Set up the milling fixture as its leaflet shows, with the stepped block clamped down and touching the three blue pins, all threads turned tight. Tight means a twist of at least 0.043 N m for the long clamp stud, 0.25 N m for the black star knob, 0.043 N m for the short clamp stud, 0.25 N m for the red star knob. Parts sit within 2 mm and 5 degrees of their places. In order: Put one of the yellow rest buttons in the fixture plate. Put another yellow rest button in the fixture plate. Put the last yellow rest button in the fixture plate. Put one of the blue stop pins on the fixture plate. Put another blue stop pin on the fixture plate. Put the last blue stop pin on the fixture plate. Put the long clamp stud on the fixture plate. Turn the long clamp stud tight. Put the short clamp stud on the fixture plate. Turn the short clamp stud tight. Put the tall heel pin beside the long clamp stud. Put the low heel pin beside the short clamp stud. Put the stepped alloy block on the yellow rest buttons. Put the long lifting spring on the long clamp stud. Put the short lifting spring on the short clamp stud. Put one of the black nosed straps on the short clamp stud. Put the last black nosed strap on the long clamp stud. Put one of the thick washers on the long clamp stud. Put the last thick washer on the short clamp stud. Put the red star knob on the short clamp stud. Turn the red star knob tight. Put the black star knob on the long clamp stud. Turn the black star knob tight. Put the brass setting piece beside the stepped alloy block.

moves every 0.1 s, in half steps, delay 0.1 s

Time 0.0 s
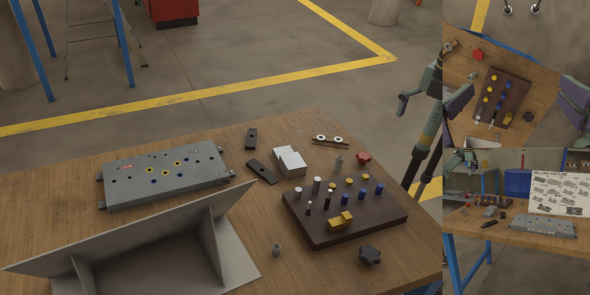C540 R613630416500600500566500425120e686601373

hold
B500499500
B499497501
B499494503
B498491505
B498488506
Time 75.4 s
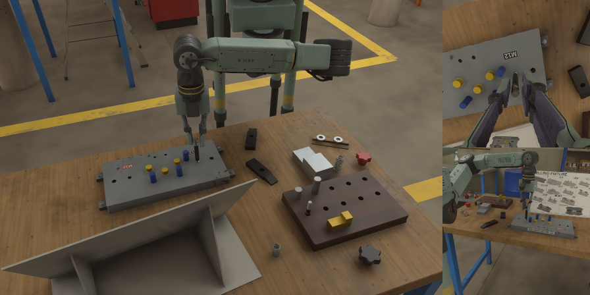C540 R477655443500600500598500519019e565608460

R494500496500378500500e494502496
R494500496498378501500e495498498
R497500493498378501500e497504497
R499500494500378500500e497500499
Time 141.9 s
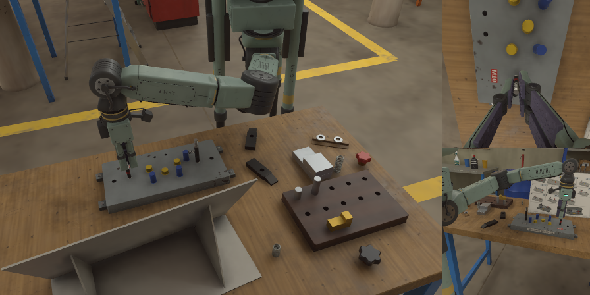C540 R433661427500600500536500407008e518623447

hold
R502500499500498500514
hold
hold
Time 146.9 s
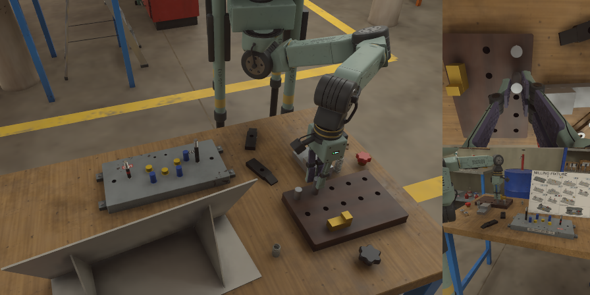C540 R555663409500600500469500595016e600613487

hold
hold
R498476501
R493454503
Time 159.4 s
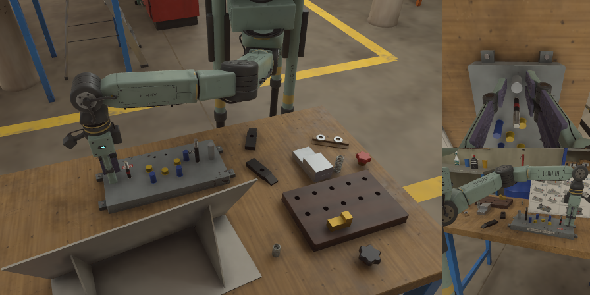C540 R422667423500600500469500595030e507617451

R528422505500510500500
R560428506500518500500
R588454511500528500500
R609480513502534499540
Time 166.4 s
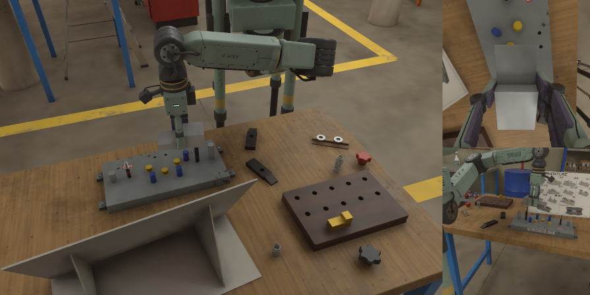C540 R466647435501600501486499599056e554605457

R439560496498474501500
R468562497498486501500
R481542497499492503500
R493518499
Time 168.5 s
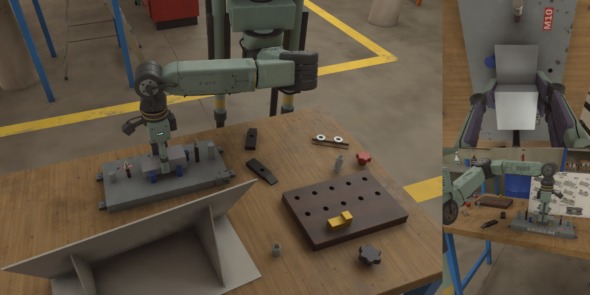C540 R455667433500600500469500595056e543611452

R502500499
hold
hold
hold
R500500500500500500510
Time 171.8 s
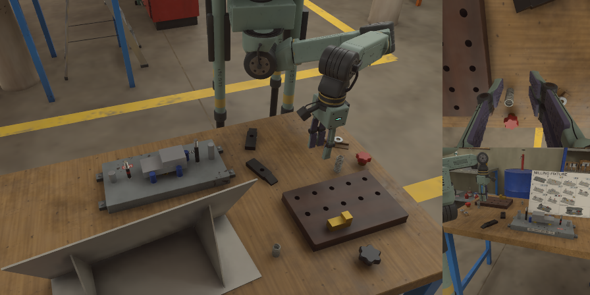C540 R565661436500600500469500595042e612618509

R563512503e509506531
R537506499e501492517
R515502500e498488510
hold
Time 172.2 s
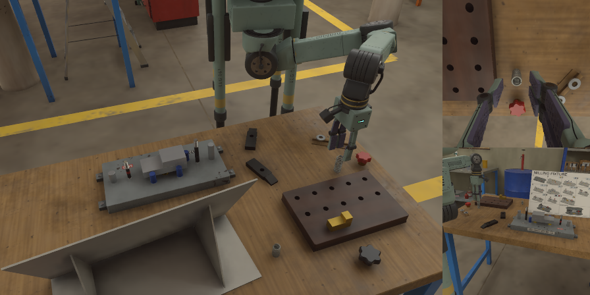C540 R577663436500600500469500595042e615620516

hold
hold
R499516498
R498532501
R498538501
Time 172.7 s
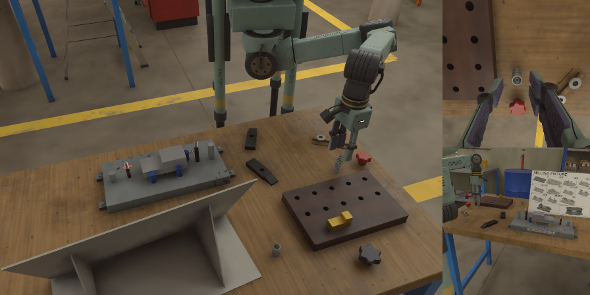C540 R577663436500600500469500595042e615620517

R498532501
R500518500
hold
hold
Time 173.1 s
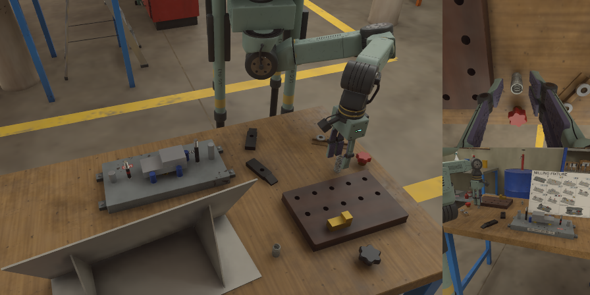C540 R576670437500600500469500595042e616623517

R500500500500500500467
hold
hold
hold
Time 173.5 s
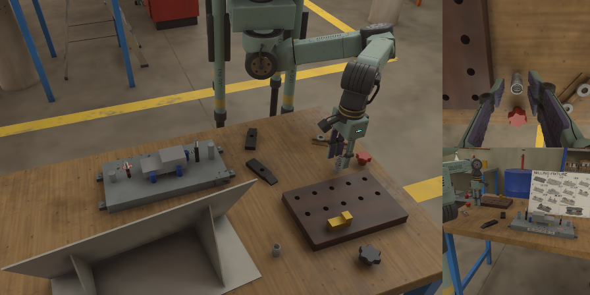C540 R576670437500600500469500595035e616623517

hold
hold
hold
hold
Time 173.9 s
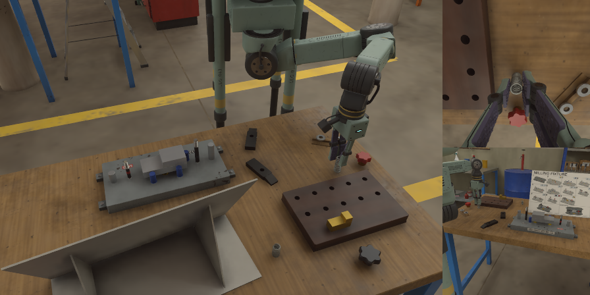C540 R576670437500600500469500595019e616623517

hold
hold
R494478501
R483456501
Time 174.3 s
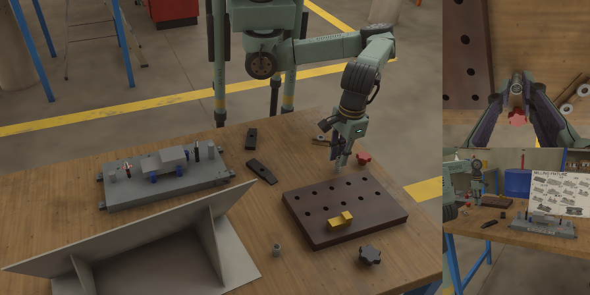C540 R576670437500600500469500595019e616623517

R451448502
R416454502
R393464506
R387468507
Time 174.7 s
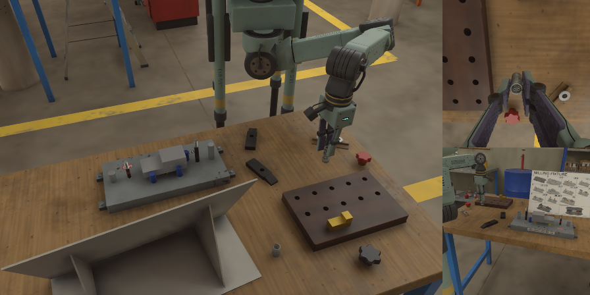C540 R564660437501600500469501595019e613617513

R387470507
R384472506
R384472506
R386470505e451478430
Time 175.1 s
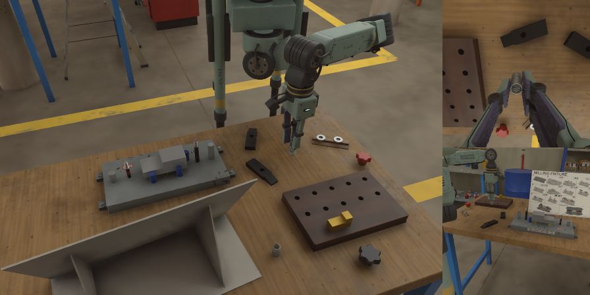C540 R540654438501600500469500595019e606609501

R384470506e447490421
R384472506e440490419
R384472506e432498416
R386470505e425492424
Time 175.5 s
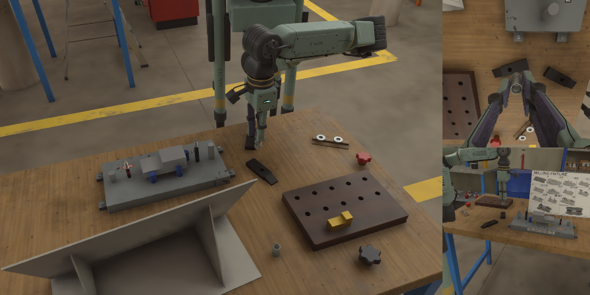C540 R517648439501600500469500595019e595605486

R383470504e417484432
R384470506e413492432
R389474506e411498437
R395478505e412488454
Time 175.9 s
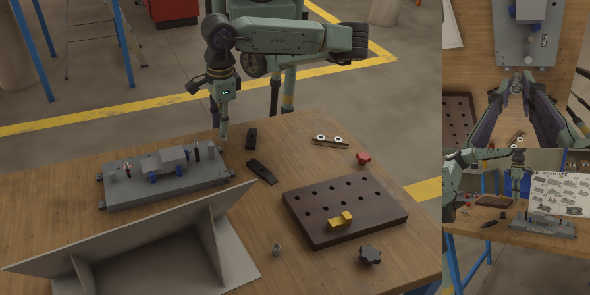C540 R493642440501600500469500595019e578602470

R418488504
R447496504
R474502501
hold
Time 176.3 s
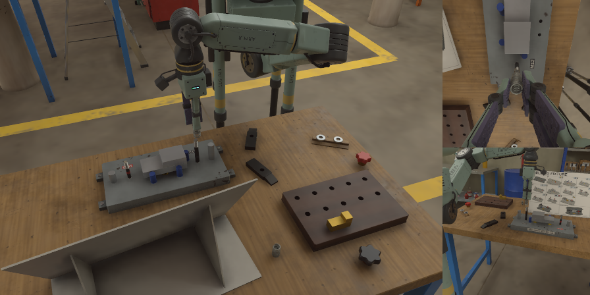C540 R478640441501600500469500595019e563600463

hold
hold
hold
R500508500
R500518500
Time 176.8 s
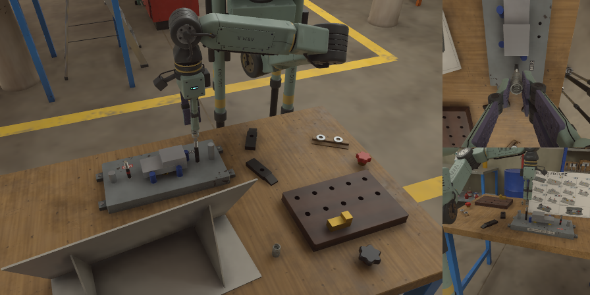C540 R477640441500600500469500595019e562600463

R502522499
R502520499
R500528500
R500540500
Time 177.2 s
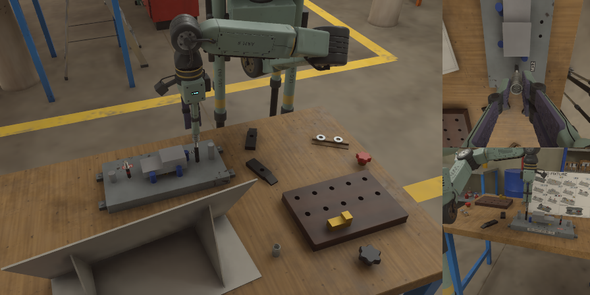C540 R477644441500600500469500595019e563602462

R500552500
R500556500
R500558500
R501554502
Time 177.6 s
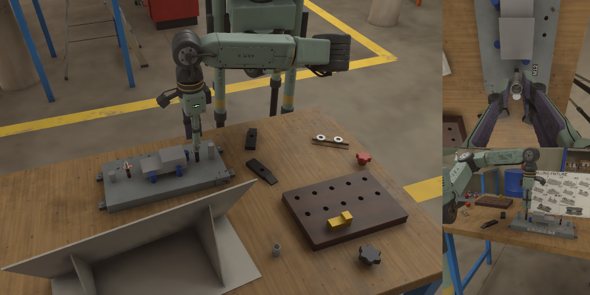C540 R477653441500600500469500595019e564605461

R500542500
R500528500
R500512500
hold
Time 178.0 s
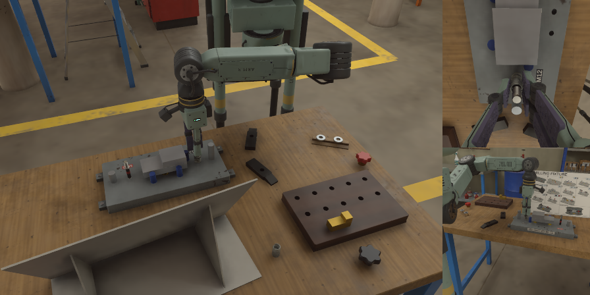C540 R477662441500600500469500595019e565609459

hold
R500504500502502499513
hold
R500502500500500500500
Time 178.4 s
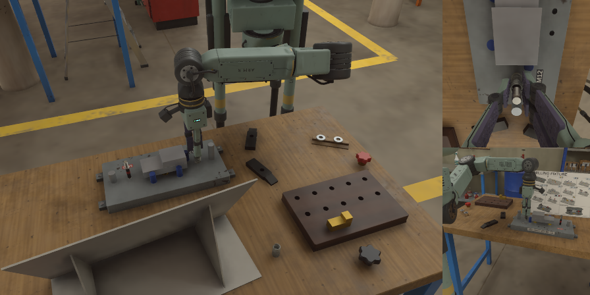C540 R477663441500600500469500595019e565609459

hold
hold
hold
R500488500
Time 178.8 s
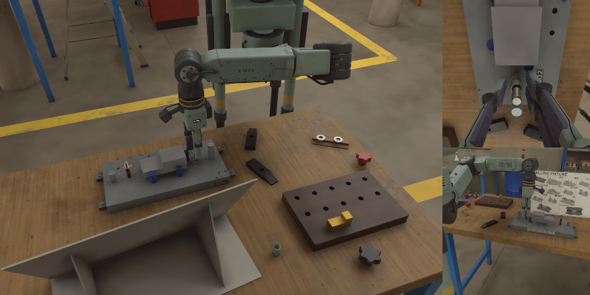C540 R477663441500600500469500595032e565609459

R500466500
R506442493500506500500
R519424478500518500500
R538438457501538502500
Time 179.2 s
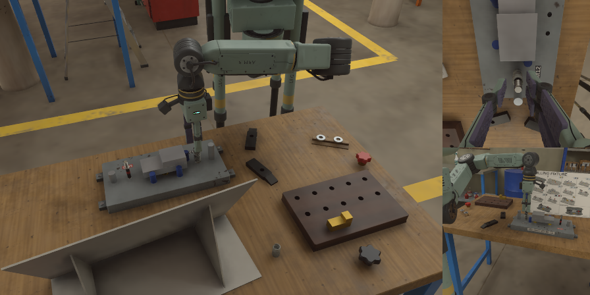C540 R478655440500600500472500596032e565607460

R557472431499558503500
R571506414499572503508
R575524412496574502500
R577532411496576502500e537540503
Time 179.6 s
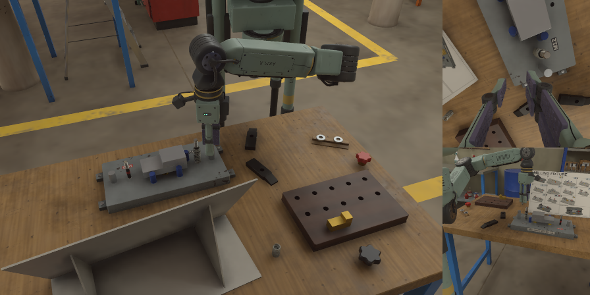C540 R490650426498600500514500599034e570612461

R573532413495574502500e530522509
R574532410495576502500e524526505
R575534412494576501500e519522504
R572534411494572501500e510510502
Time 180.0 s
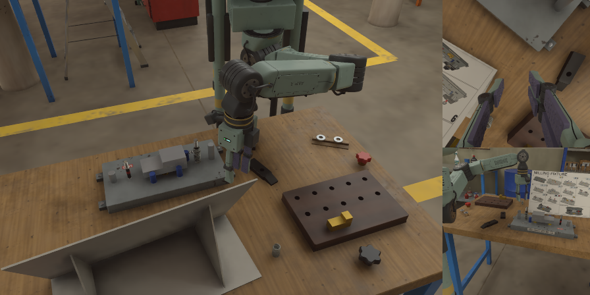C540 R505656408495600499562504579040e577619462

R569532410494566501500e504514498
R560528410494552501500
R549528408496536500500
R537526407497520499500
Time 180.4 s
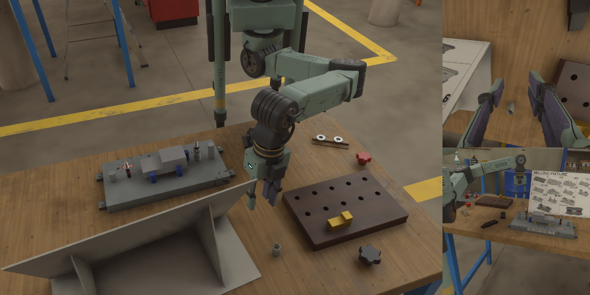C540 R519662390494600498589507546040e577623461

R529526408497508499500
R522522422
R515516441
R509510461
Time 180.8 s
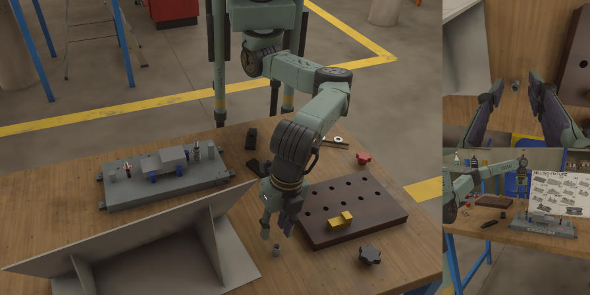C540 R525667373493600499591507540040e567626454

hold
hold
R500500500
hold
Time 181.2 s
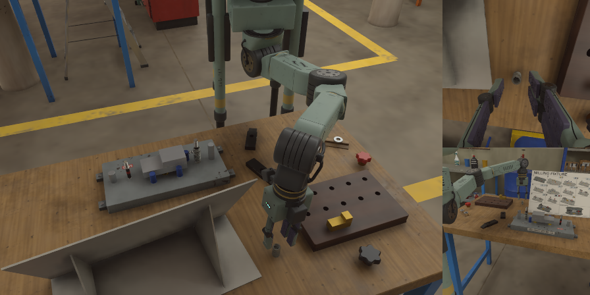C540 R526668369494600498591507541040e563626453

R499508498
R497524497
R497536497
R498538496
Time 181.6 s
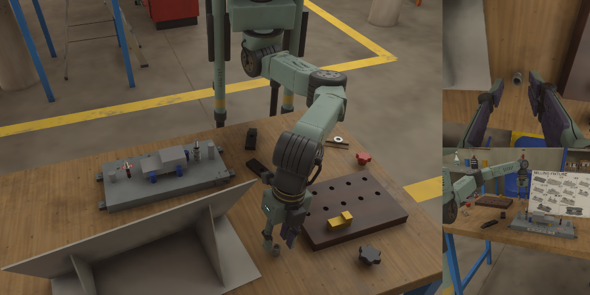C540 R525671369494600497591507541040e563627452

R499528498
hold
hold
hold
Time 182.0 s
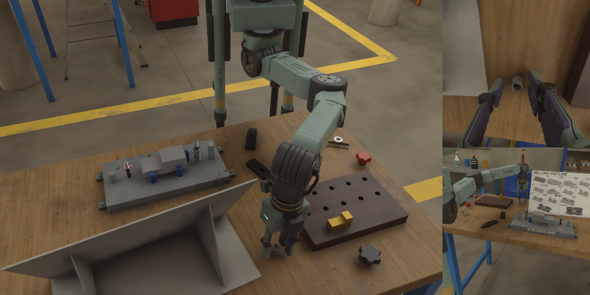C540 R525675369494600497591507541040e564630452

R500500500500500500468
hold
hold
hold
hold
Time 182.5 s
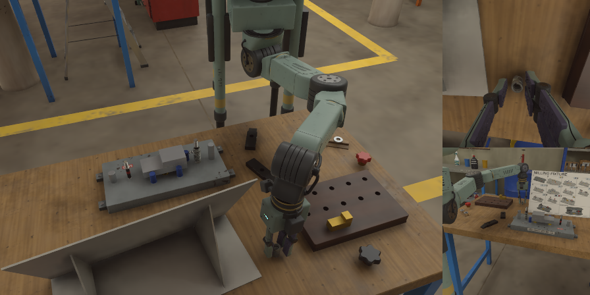C540 R525675369494600497591507541025e564630452

hold
hold
hold
hold
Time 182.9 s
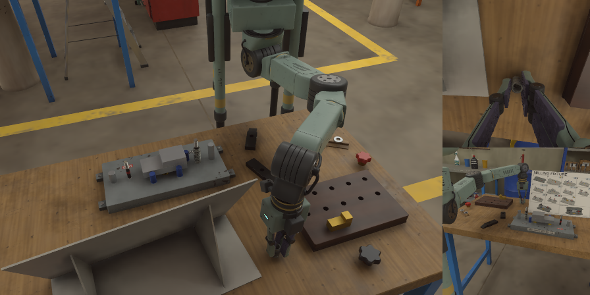C540 R525675369494600497591507541016e564630452

hold
R501478502
R500456509
R491438535
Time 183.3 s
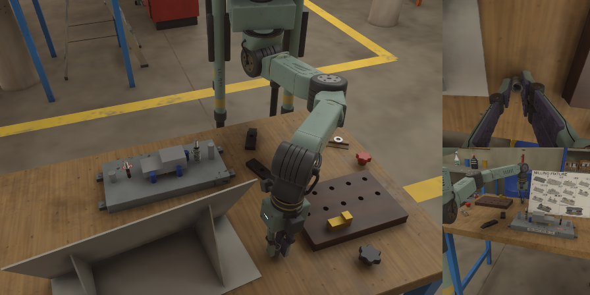C540 R525674369494600497591507541016e564629452

R484438562
R474442584
R464450595503498501500
R449460593503490501500
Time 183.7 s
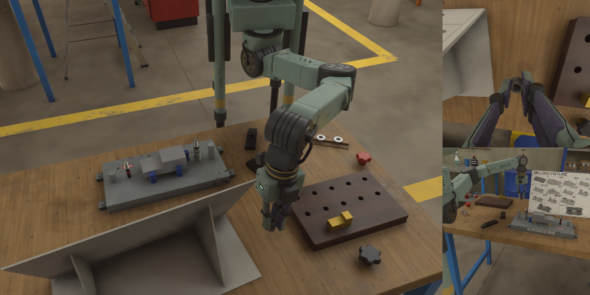C540 R522662380494600496591507541016e571623457

R437468585504480500500
R417474574504468500500
R404482560504458500500
R395490549504450500500
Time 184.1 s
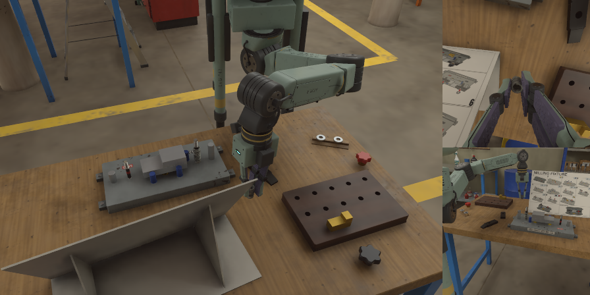C540 R509655397495600497585506553016e574618461

R392494542506446499500
R393494539504446500500
R393494539503448501500
R391492540502446499500
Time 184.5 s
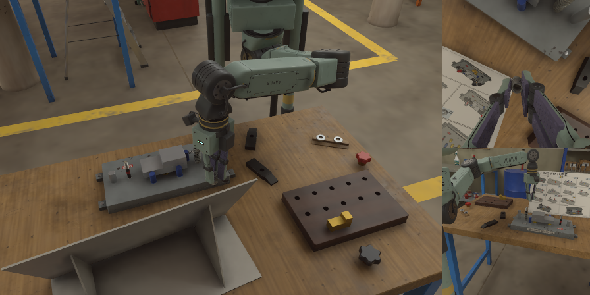C540 R488653406497600498560503580016e563613457

R390494538504446498500
R392494537502446499500
R394494538502448499500
R393492539502446499500
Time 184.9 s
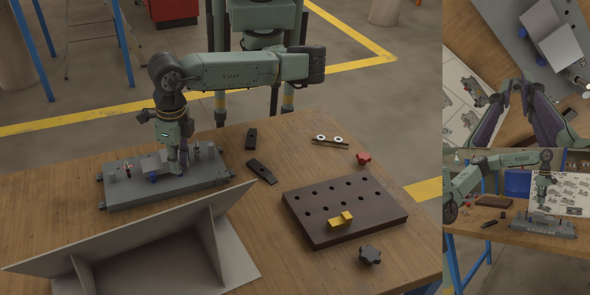C540 R465652414498600499526501597016e546608453

R394494538502446499500
R398494537500448500500e410500500
R403496537500452500500e411514498
R426500526500464500500
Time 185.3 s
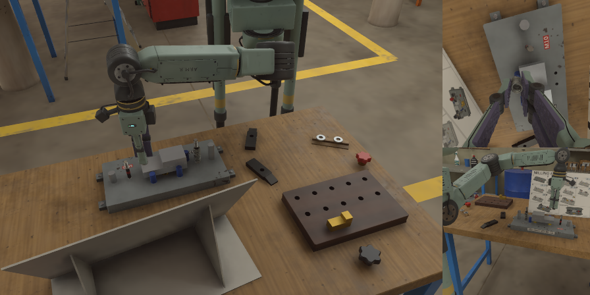C540 R443650422500600500488500599016e526605453

R453502517500476500500
R477500508500488500500
hold
hold
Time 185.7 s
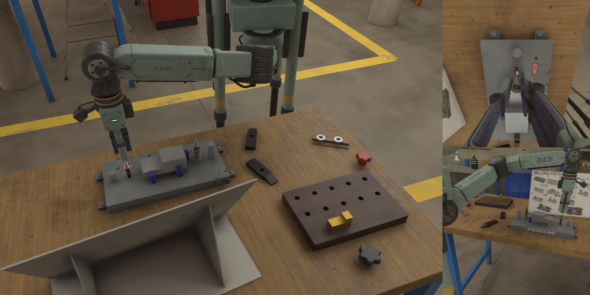C540 R432650426500600500469500595016e516607453

hold
hold
R500510500
R500518500
R500522500
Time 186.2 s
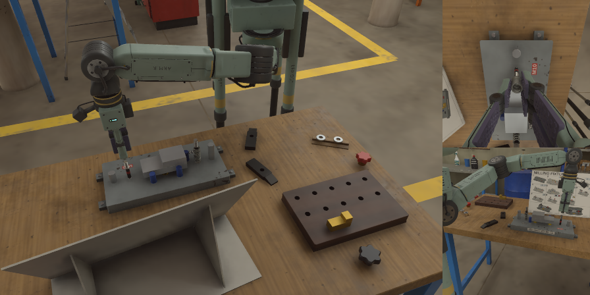C540 R432651426500600500469500595016e516607453

R500522500
R500532500
R500544500
R500554500
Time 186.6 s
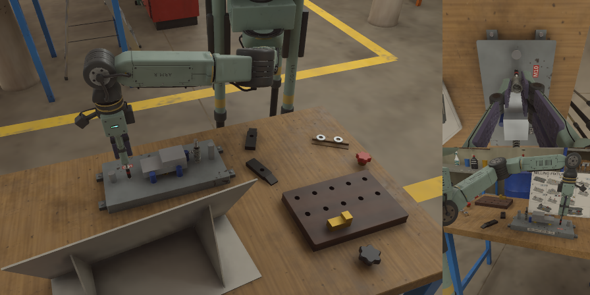C540 R432656426500600500469500595016e517609452

R500554500
R500544500
R500530500
R500514500
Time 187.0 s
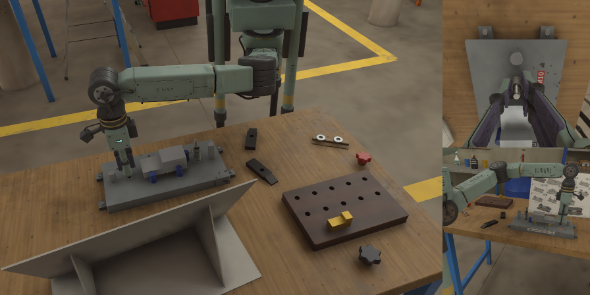C540 R432666426500600500469500595016e518614450

hold
R500502500
hold
R500502500500500500514
hold
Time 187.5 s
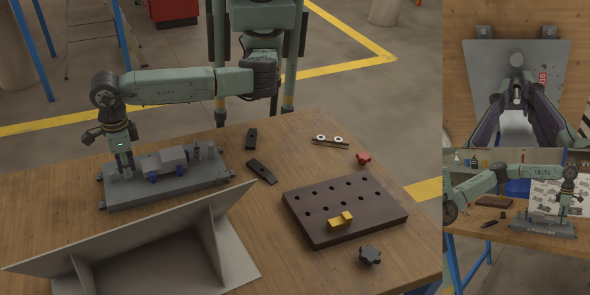C540 R432668426500600500469500595016e518615450

hold
hold
R500496500
R500476500
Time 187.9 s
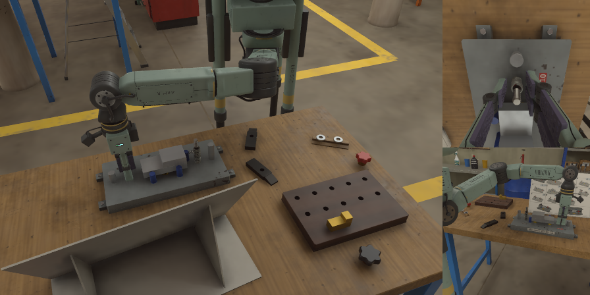C540 R432668426500600500469500595030e518615450

R501452502500498500500
R510430513500494500500
R523426527500490500500
R544450555500480500500
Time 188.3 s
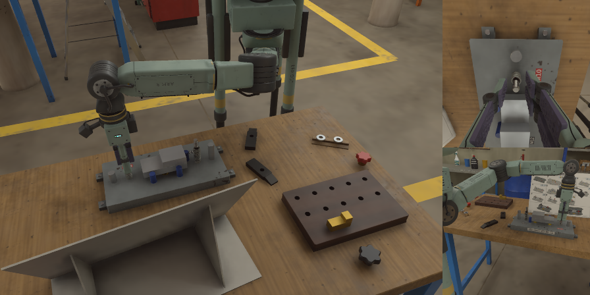C540 R432660427500600500468500595030e519611451

R563486577500470500524e576492499
R575506589500466500500e591504497
R576512591502466499500e583514496
R573514590502466499500e574516500
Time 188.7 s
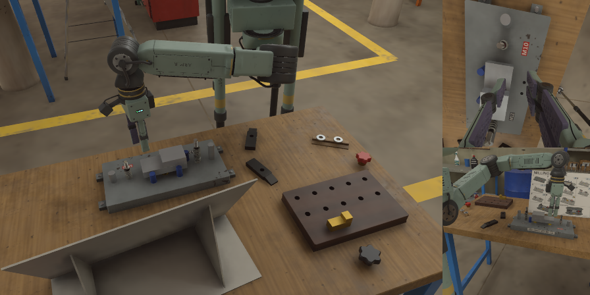C540 R444654441499600499451500587037e533607452

R573522590502464499500e570510506
R573530590502464499500
R572536588504466498500e563514509
R573542590504466498500e560532502
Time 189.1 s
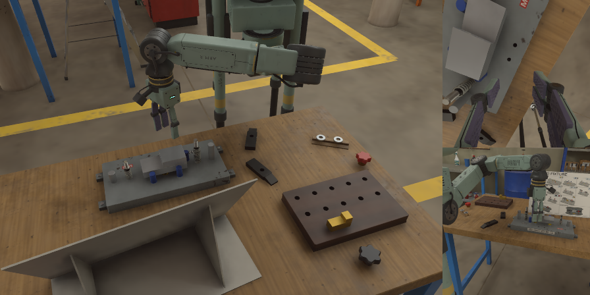C540 R459658459499600499431501573054e548608454

R571542585502468499500e556524508
R568540584502468499500e556506517
R564538581504470498500
R549528561504478498500
